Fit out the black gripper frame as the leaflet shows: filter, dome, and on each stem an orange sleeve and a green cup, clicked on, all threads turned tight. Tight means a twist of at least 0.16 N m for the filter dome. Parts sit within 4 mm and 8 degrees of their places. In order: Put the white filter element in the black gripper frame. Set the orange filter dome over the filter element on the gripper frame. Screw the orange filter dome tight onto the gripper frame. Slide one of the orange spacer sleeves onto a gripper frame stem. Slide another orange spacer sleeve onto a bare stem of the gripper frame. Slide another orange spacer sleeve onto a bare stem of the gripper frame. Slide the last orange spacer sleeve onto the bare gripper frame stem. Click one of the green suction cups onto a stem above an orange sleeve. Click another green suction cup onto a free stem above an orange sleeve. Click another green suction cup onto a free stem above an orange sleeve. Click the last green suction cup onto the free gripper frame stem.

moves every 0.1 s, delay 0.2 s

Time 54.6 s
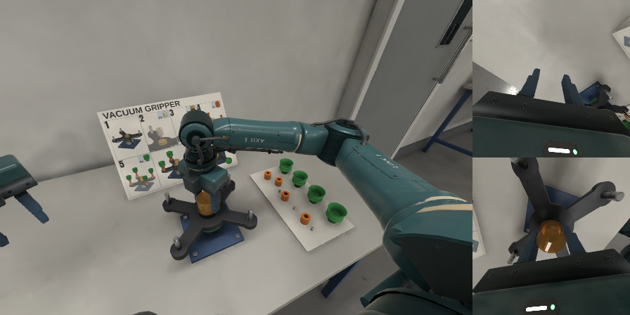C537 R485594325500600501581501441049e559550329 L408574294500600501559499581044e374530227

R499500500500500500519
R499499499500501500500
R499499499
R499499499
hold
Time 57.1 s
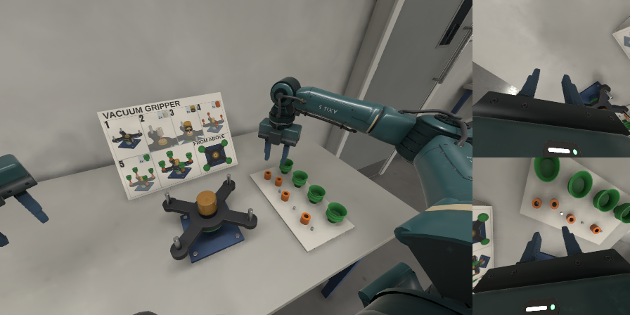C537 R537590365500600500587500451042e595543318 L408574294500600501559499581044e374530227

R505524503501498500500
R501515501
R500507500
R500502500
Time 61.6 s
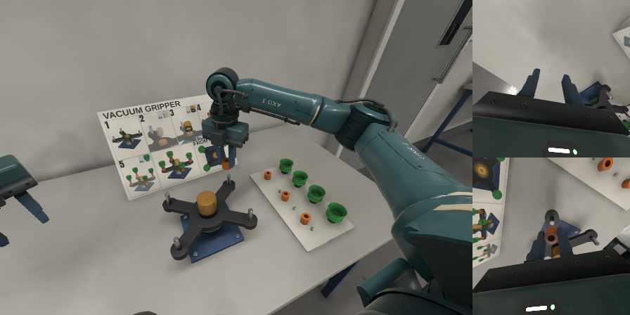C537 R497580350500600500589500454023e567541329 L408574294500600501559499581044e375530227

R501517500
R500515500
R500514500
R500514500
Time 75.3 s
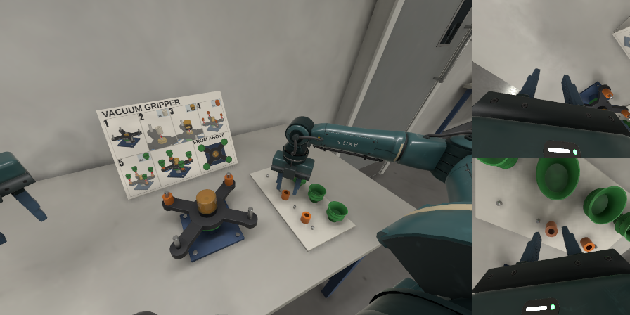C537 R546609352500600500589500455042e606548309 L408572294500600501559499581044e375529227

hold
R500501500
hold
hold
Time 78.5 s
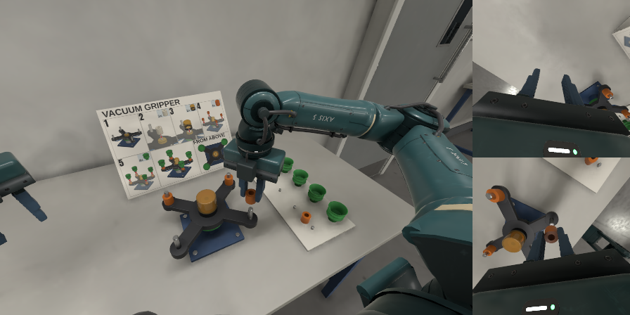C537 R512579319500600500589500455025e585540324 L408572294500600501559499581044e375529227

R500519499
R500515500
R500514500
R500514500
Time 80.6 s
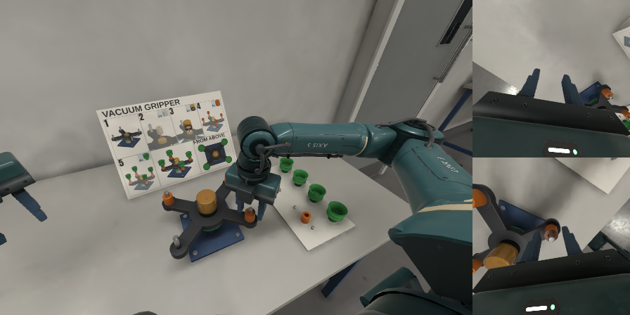C537 R512594318500600500589500455042e586547322 L408572294500600501559499581044e375529227

R530476508500496500500
R540483511500497500500
R545492512500497500500
R546499512500496500500
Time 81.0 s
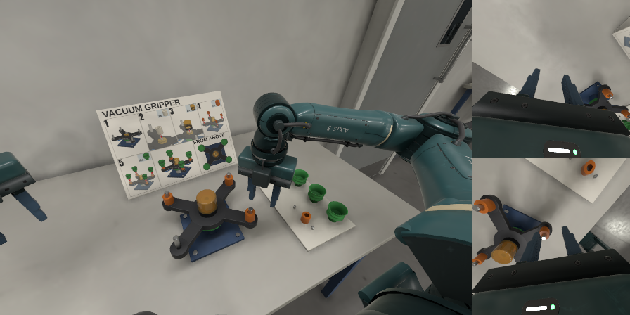C537 R522584321500600500591500458042e593542319 L408572294500600501559499581044e375529227

R546507512500496499500
R545512512500496499500
R542520511500496500500
R536526510500496500500
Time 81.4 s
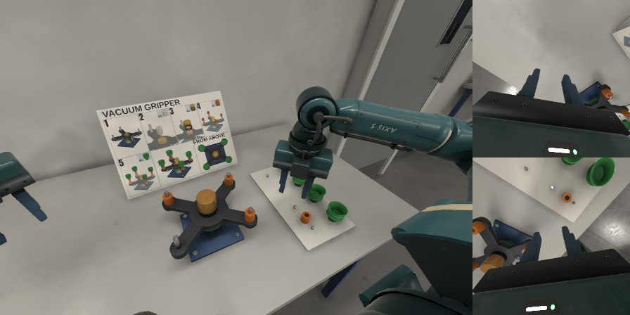C537 R541584326500600500593500463042e610541306 L408572294500600501559499581044e375529227

R526529507500496500500
R515528504500497500500
R507523501500498500500
R502516501500498500500
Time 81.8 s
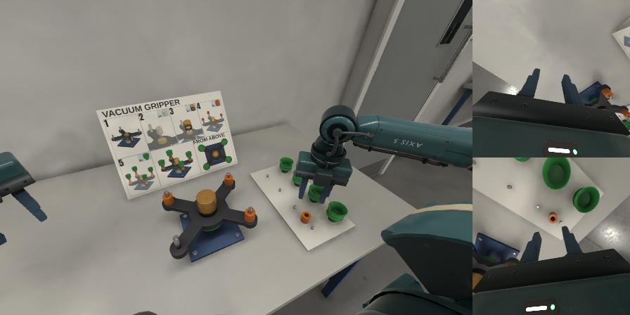C537 R555595329500600500595500469042e619539293 L408572294500600501559499581044e375529227

R500508500
R499503500
hold
hold
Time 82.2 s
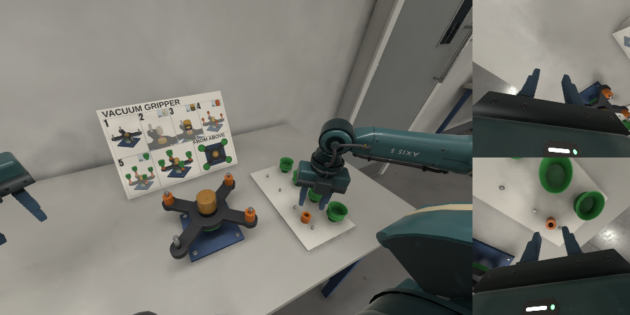C537 R556601329500600500596500471042e620540292 L408572294500600501559499581044e375529227

hold
R500511500
R500522501
R500527500
R499526500
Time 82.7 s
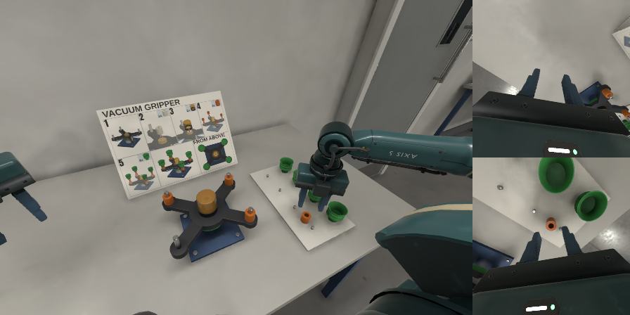C537 R556604329500600500596500471042e620540292 L408572294500600501559499581044e375529227

R499521500
R500514500500500500476
R501508500
R500504500
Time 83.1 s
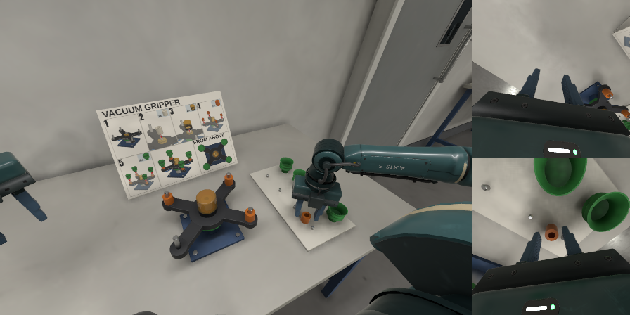C537 R556614330500600500596500471042e619542294 L408572294500600501559499581044e375529227

hold
hold
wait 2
R500491500500500500490
R499481499
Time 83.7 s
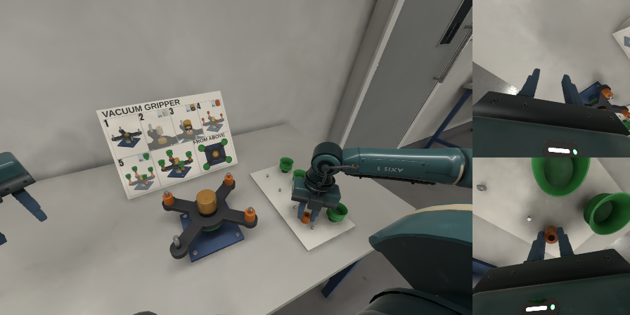C537 R556615330500600500596500471024e618543294 L408572294500600501559499581044e375529227

R494470497500499500500
R486464495
R475461492500498500500
R466463488500497500500e483500525
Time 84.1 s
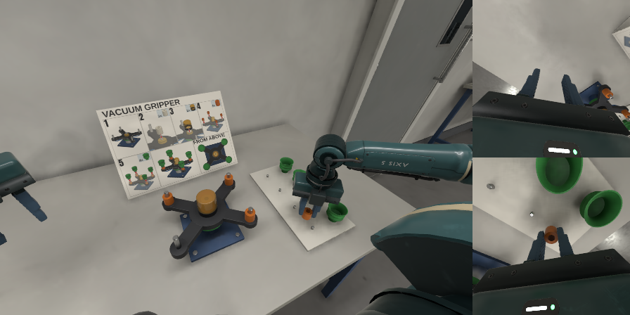C537 R555608329500600500596500471024e619541293 L408572294500600501559499581044e375529227

R459468485500497500500e475500532
R456472484500497499500e469498537
R454476483500498500500e461500538
R453479483500498500500e457498537
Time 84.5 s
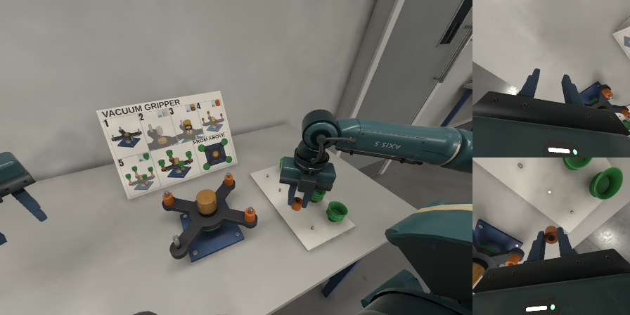C537 R541592324500600500597500475024e612541303 L408572294500600501559500581044e375529227

R452482482500497500500e453497535
R451483482500497500500
R450485481500498501500
R450487481499498501500
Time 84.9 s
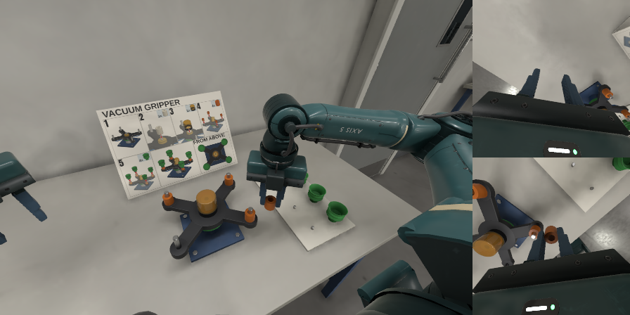C537 R521584317501600500598500478024e594541318 L408573294500600501559500581044e375529227

R450489481499497501500
R449490481500497500500e442485512
R449492481500497500500e442478506
R450494482e447484502
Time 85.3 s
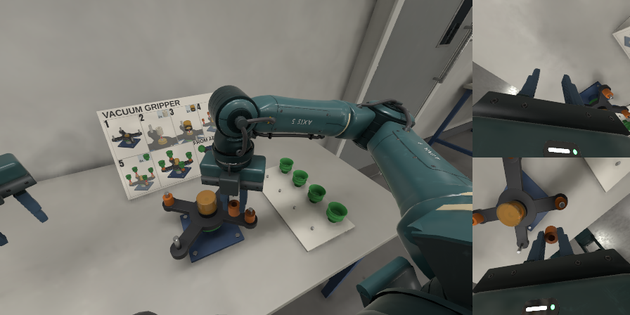C537 R500578309500600500598500482024e570539329 L408573294500600500559500581044e375529227

R455498483500498501500e451492498
R462501486500497501500
R475506491
R486510495500498501500
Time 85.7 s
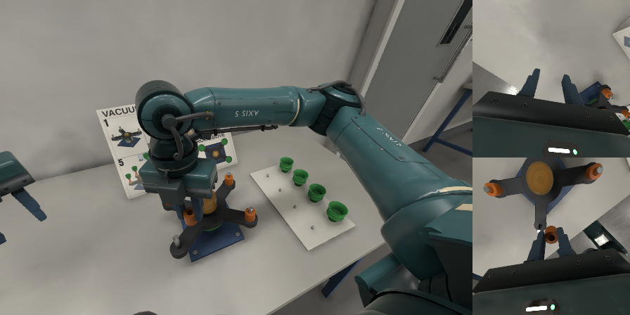C537 R479575302501600500599499485024e546532330 L408572294500600501559499581044e375528227

R495509499
R499505500
R500502500
R500501500
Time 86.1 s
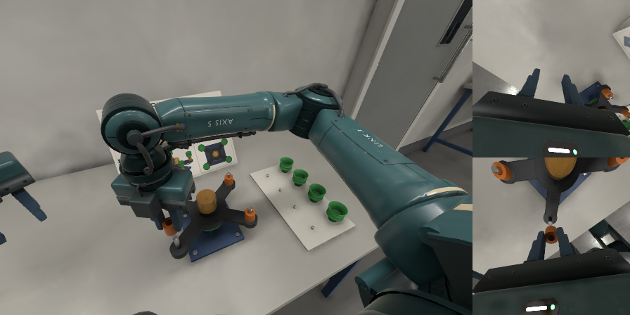C537 R471578299500600500599500488024e539533329 L408572294500600501559499581044e375529227

hold
hold
hold
R500510502
R499519503
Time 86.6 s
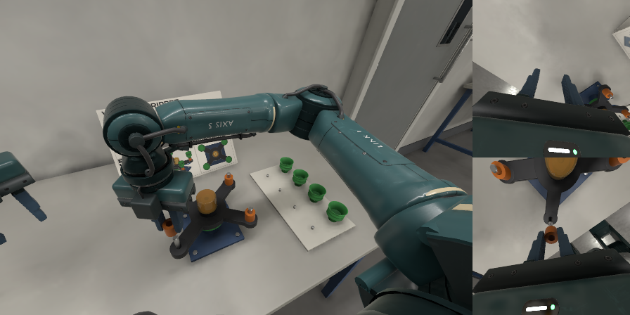C537 R471579299500600500599500488024e539533329 L408572294500600501559499581044e375529227

R499520502
R500515501
R501514500
R500514500
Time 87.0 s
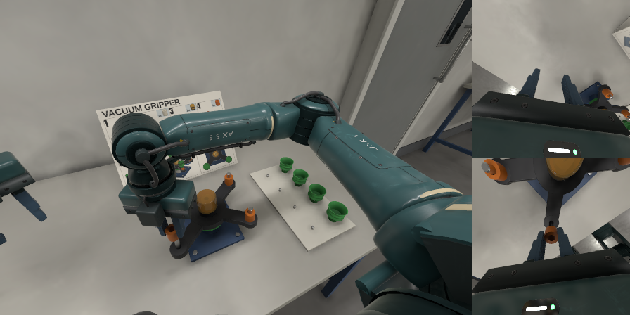C537 R471585300500600500599500488024e539536329 L408572294500600501559499581044e375529227

R499515500
R500515500
R500514500
R500511500
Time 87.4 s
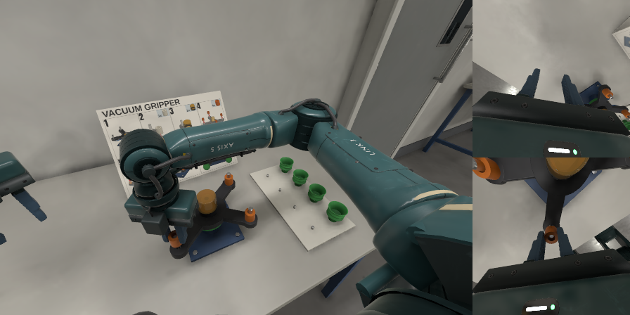C537 R471592300500600500599500488024e539540329 L408572294500600501559499581044e375529227

R500508500
R500505500
R500503500
hold
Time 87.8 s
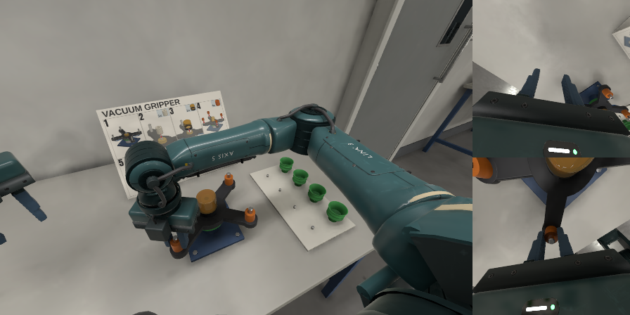C537 R471596300500600500599500488024e540542329 L408572294500600501559499581044e375529227

hold
R500500500500500500518
R500499500
R500498500
R500497500500500500532
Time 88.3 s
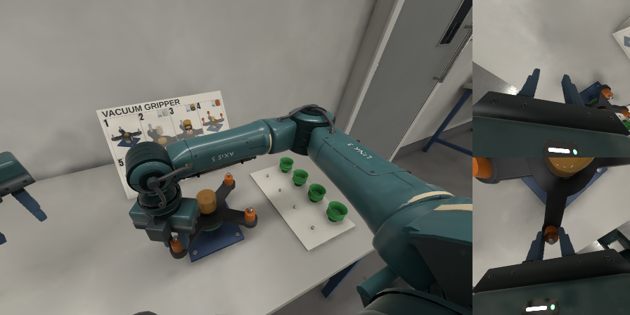C537 R471596300500600500599500488032e540542329 L408572294500600501559499581044e375529227

R500492500
R502485501
R510476503
R520470506
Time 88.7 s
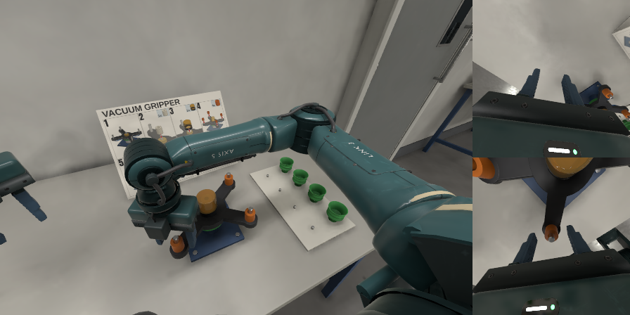C537 R471593300500600500599500488064e540542329 L408572294500600501559499581044e375529227

R533472510
R543478513
R549484515
R551488515
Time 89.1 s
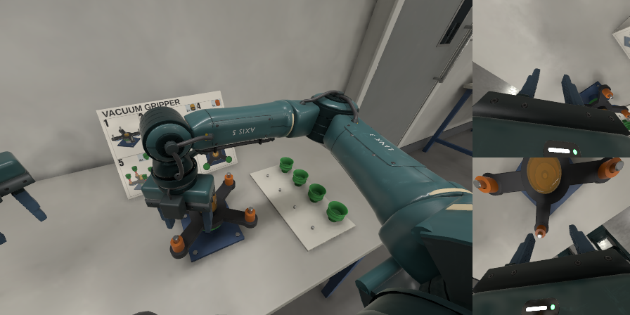C537 R479583303500600500599500488068e548536330 L408572294500600501559499581044e375529227

R552492515
R552495516
R553497516
R552498515
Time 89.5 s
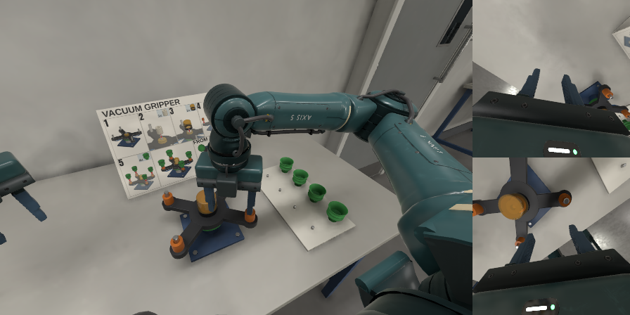C537 R500578309499600500599501488068e572535328 L408572294500600501559499581044e375529227

R552500515
R552502516
R552504516
R552505515
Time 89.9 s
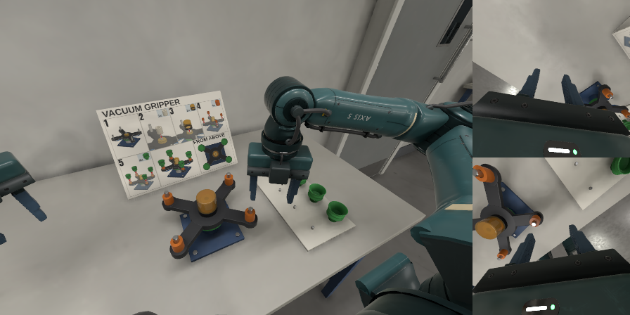C537 R526577316499600500599501488068e596537317 L408572294500600501559499581044e375529227

R552507515
R551509515
R550511515
R550514515
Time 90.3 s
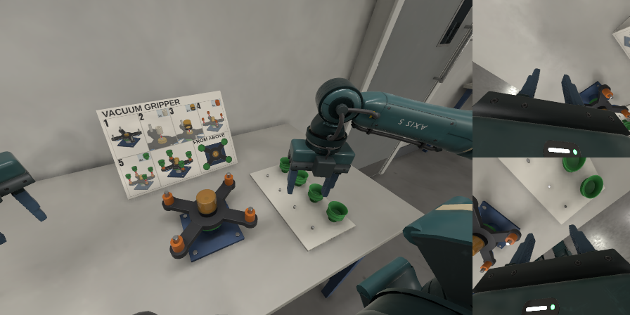C537 R548579322499600500599501488068e615538299 L408572294500600501559499581044e375529227

R548519515
R545523514e513499470
R534526510e508501480
R523527507
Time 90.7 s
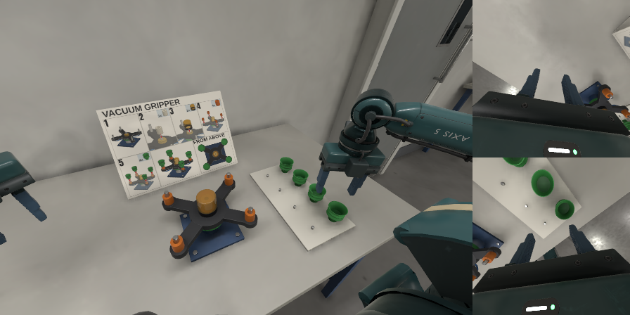C537 R569586328500600500599500488068e625537282 L408572294500600501559499581044e375529227

R511523503
R504517501
R500509500
hold
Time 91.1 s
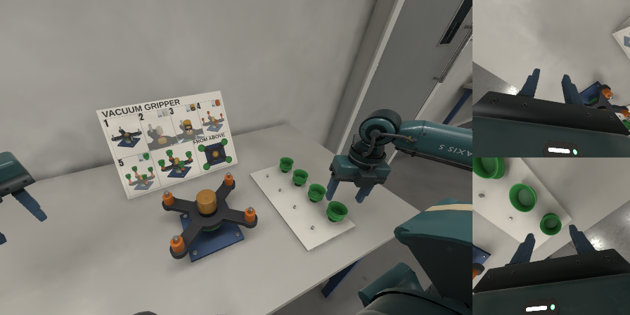C537 R577596330500600500599500488068e627537275 L408572294500600501559499581044e375529227

hold
hold
R499512500
R499525500
R500530500
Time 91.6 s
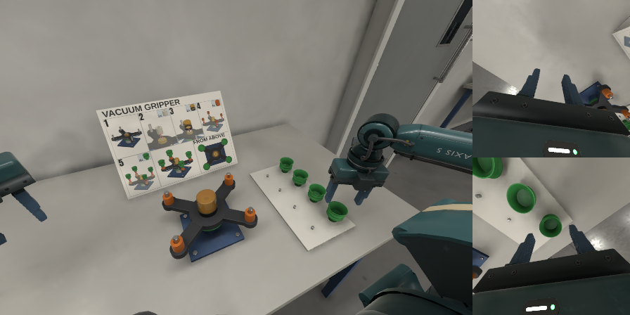C537 R577598330500600500599500488068e627537275 L408572294500600501559499581044e375529227

R500527500
R499520500
R500514500500501500469
R500508500
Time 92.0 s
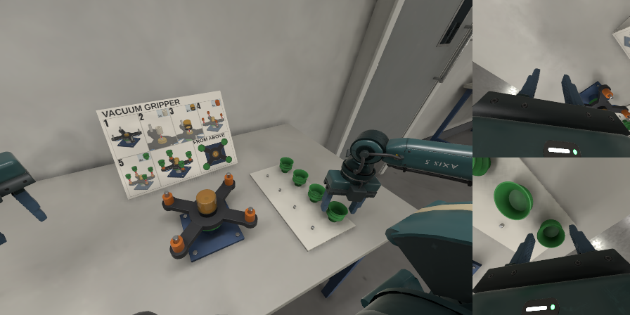C537 R577609330500600500599500488068e626537278 L408572294500600501559499581044e375529227

R500504500
hold
hold
hold
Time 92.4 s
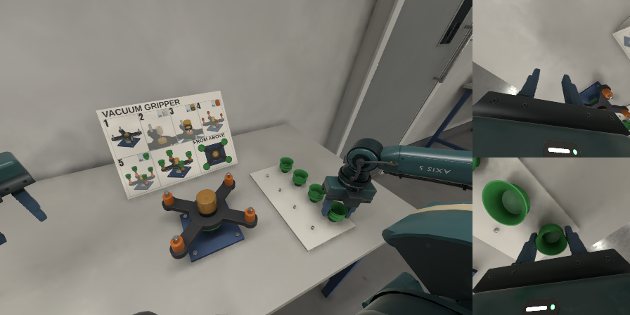C537 R577613331500600500599500487049e626537279 L408572294500600501559499581044e375529227

hold
R499491500
R497482500
R489473498
R479468495
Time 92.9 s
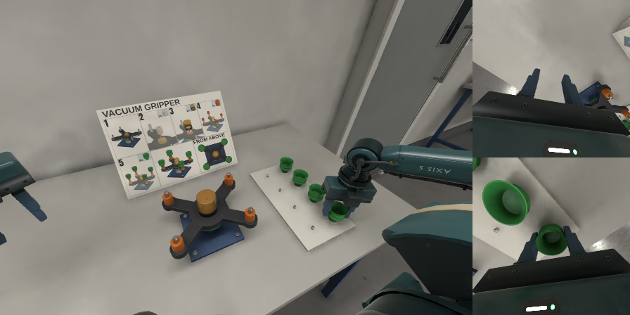C537 R577612330500600500599500487048e626537278 L408572294500600501559499581044e375529227

R467466493
R460467492
R457469491
R456471491
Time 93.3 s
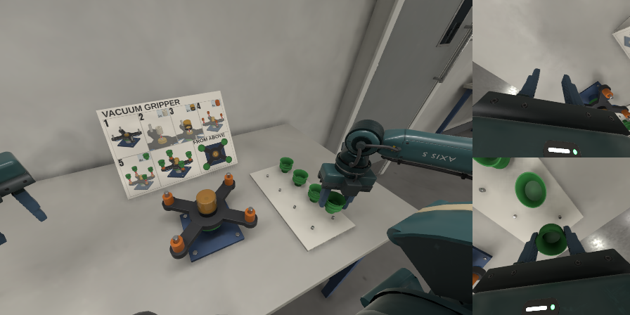C537 R569599329500600500599500487048e625537281 L408572294500600501559499581044e375529227

R455472491
R453473490e472497541 Le500501500
R453475490
R453476490
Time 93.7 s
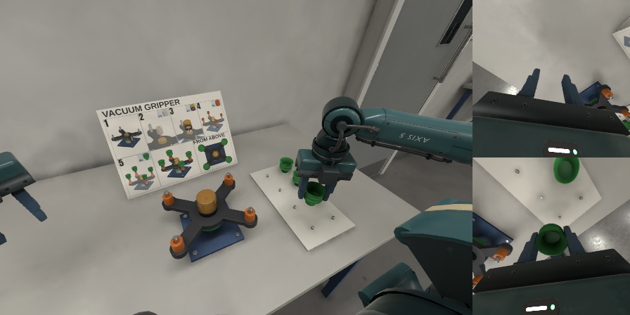C537 R550586325500600500599500487048e618539296 L408572294500600501559500581044e375529227

R452477490
R452478491
R456483491500499500500
R463488492e463489521
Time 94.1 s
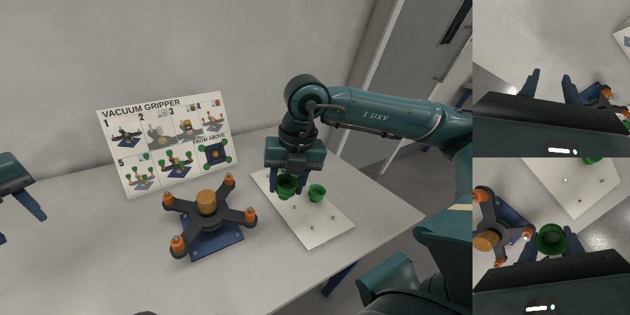C537 R532577322500600500599500487048e602536313 L408572294500600500559500581044e375529227

R475497494
R485504497
R493506499
R498504500
